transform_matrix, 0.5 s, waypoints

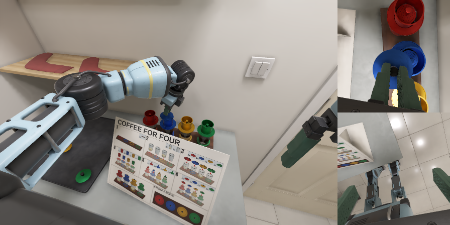R 300 -198 414, 0 0 -100, -14 -99 0, 110. L 606 156 214, 7 29 -96, 96 -28 -1, 12. Base. Head 15 40. Camera 136 22 619, 74 20 -64, 26 -97 0
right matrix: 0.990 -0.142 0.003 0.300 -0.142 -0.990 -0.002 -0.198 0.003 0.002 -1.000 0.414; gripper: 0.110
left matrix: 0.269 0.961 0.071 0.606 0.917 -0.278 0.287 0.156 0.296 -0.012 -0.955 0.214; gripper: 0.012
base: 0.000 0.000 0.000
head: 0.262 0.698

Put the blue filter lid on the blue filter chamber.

right matrix: 0.990 -0.142 0.002 0.300 -0.142 -0.990 -0.001 -0.198 0.002 0.001 -1.000 0.414
left matrix: 0.236 0.969 0.070 0.622 0.926 -0.247 0.287 0.146 0.296 -0.003 -0.955 0.193; gripper: 0.000
head: 0.259 0.698
